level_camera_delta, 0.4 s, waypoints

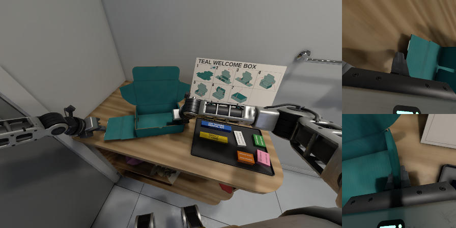R 45 467 423, -16 84 51, 98 8 19, 9. L -343 460 346, 18 82 54, 93 -32 18, 0. Base. Head -8 46. Camera 492, 0 72 70, 100 0 0

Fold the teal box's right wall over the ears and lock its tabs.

R498501499502500494491 L525501505504500481500 B500500500 E499499
